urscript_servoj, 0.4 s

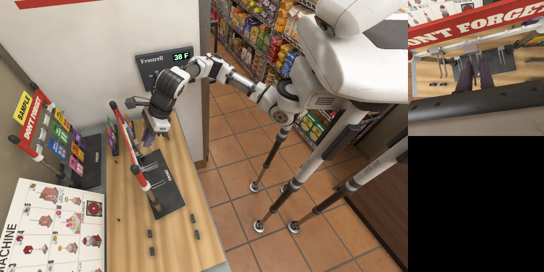R joints 34 101 -65 105 86 -87 43, 756 212 1177, 45 27 -85, 52 -85 0, 14. Torso joints 668. Base. Camera 529 583 1683, 5 -62 -78, -100 -6 -1
servoj([0.5909, 1.7673, -1.1401, 1.8408, 1.4999, -1.5173, 0.7432])
rq_move(223)
set_torso([0.668])
set_base([0.000, 0.000, 0.0000])

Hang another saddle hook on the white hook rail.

servoj([0.5752, 1.7638, -1.1527, 1.8185, 1.4864, -1.5072, 0.7345])
rq_move(255)
